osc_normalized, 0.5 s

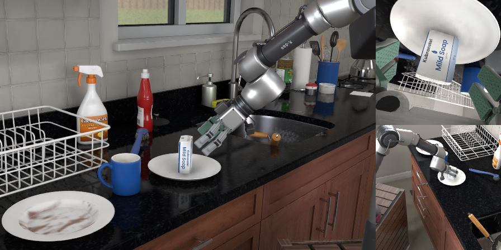R 675 394 95, 15 68 -71, -98 21 -1, 112. Camera -556 592 498, 95 -12 -27, -12 -99 3

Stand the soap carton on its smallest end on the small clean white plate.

[-0.037, -0.165, 0.283, 0.000, 0.000, 0.000, -1.00]
